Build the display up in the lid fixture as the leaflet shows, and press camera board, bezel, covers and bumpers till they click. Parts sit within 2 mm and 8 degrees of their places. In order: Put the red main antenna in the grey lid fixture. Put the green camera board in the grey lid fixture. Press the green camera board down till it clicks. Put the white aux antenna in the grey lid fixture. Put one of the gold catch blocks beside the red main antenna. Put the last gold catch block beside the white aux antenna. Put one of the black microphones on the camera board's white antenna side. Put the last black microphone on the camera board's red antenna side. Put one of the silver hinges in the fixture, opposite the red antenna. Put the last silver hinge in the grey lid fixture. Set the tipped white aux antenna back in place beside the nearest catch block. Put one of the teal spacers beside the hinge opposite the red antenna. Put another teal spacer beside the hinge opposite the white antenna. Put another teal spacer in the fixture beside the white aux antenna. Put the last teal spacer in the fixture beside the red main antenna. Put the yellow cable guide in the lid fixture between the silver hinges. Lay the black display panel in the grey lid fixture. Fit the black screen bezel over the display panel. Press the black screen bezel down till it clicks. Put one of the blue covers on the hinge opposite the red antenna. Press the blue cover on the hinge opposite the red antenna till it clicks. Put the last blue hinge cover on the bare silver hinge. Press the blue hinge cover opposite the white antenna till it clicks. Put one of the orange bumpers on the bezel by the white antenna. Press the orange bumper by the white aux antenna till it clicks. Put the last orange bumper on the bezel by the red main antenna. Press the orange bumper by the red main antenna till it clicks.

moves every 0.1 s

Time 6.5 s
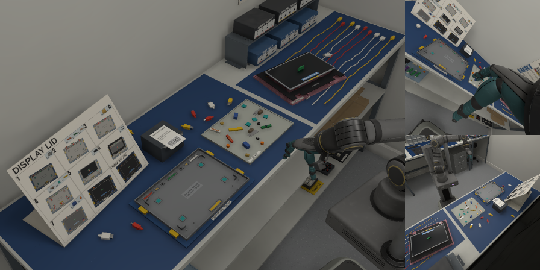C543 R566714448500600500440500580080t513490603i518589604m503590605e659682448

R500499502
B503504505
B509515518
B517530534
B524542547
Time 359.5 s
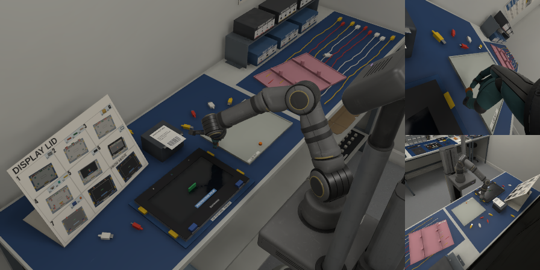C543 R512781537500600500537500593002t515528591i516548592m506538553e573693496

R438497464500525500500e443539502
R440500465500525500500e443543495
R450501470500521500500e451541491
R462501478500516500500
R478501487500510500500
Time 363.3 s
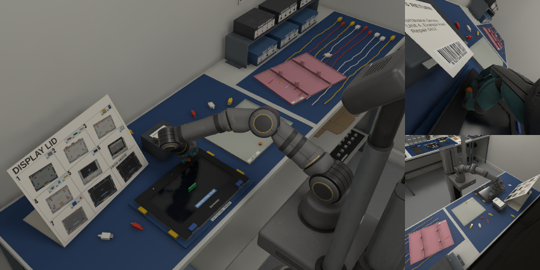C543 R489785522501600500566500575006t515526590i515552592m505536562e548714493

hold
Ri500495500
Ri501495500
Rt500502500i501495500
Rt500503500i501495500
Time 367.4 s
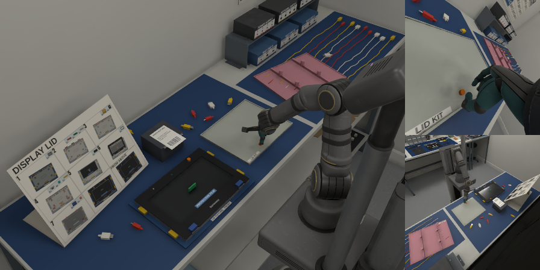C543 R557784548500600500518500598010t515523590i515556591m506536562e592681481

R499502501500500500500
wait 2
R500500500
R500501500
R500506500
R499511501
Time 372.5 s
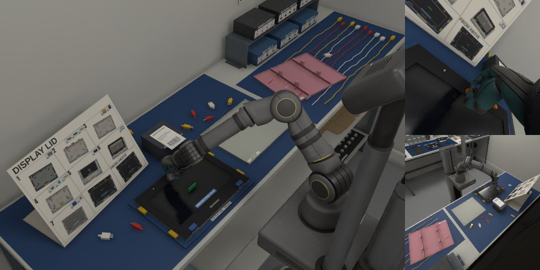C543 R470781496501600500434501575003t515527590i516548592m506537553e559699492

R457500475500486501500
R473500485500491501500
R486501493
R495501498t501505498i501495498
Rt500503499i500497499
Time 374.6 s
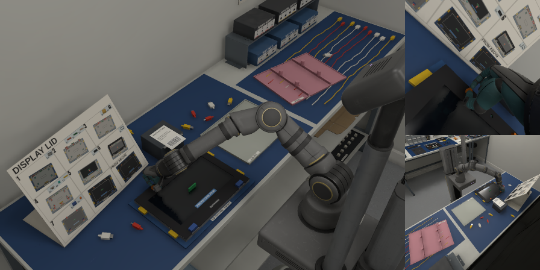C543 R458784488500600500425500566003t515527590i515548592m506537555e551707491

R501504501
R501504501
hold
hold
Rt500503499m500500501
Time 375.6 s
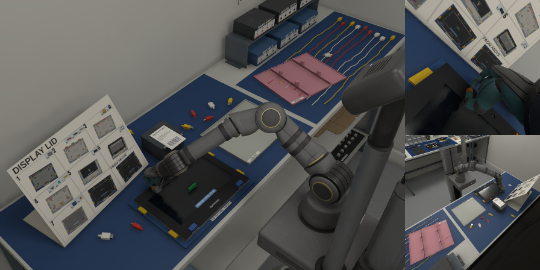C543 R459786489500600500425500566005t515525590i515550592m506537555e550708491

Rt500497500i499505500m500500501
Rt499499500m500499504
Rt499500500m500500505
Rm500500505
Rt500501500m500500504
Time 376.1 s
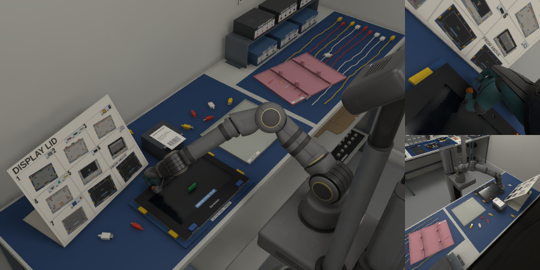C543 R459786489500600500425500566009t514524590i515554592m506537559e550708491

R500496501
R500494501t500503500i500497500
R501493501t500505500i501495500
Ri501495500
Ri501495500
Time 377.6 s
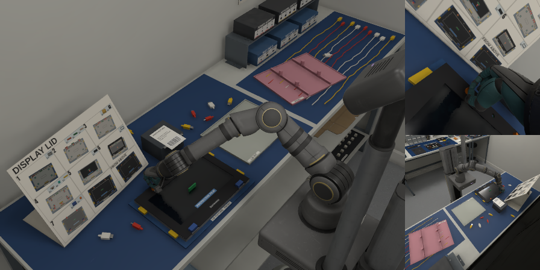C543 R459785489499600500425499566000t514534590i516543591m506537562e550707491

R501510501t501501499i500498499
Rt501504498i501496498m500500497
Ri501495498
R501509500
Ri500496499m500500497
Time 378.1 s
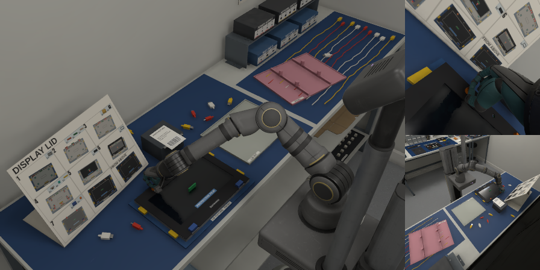C543 R459786489499600500425499566000t515534588i517542589m506537559e550708491

R501507500i500496500m500500498
R501504500t500501501i499500501m500500501
R501500500t500498502i499505502m499500504
R501497500t500496502i499507503m499500505
R501493500i499507503
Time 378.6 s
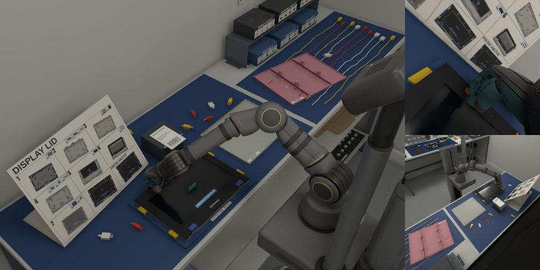C543 R459786489500600500425500566000t514533589i516545590m505536561e551707491

R500490501t500495502i498506502
R503483499t500494501i498508501e506494502
R507475496t500490501i498510499
R518467489t499486500i498513499
R530462480t498483500i498515499
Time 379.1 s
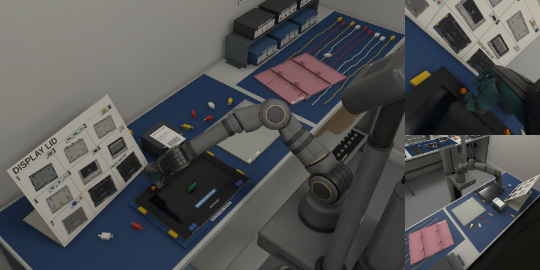C543 R461778487500600500425500566013t514522591i514558591m505537563e554703491

R544459471t499482505i499517506
R554459464t499483511i499518513e547455480
R558459462t500484512i500517512e552456473
R557461463t500485507i500512506e555460465
R549467469t501489502i501508500e550468461
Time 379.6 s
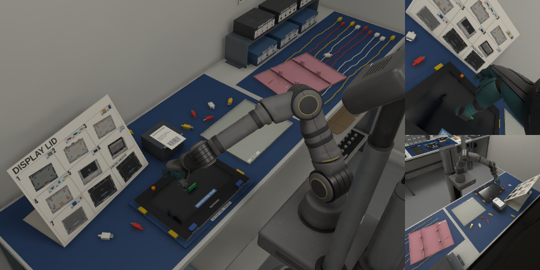C543 R481761474499600500425499566052t513496603i512585604m505537563e573686482

R536476477t500494500i500504500
R522486486
R511493493
hold
hold
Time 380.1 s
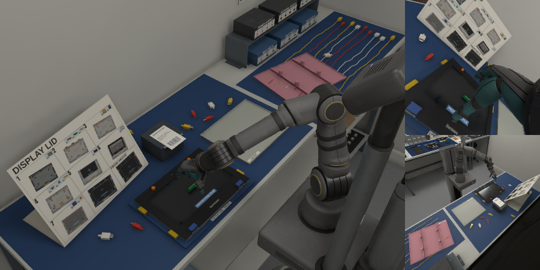C543 R491755467500600500425500566060t513490603i513589604m505537563e584680472

hold
hold
hold
hold
hold
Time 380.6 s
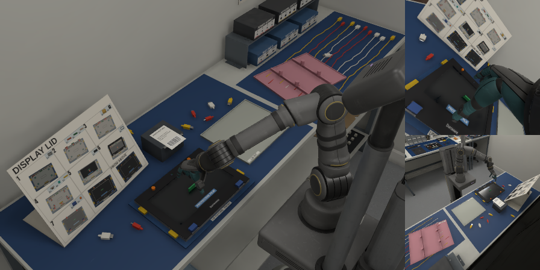C543 R491755467500600500425500566060t513490603i513589604m505537563e584680472

hold
hold
hold
hold
hold
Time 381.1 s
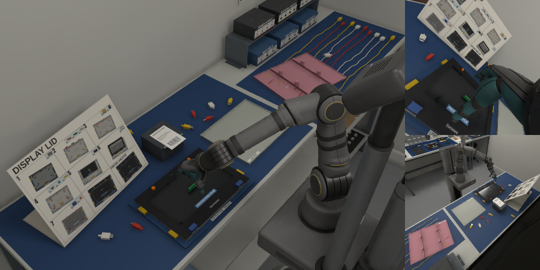C543 R491755467500600500425500566060t513490603i513589604m505537563e584680472

done
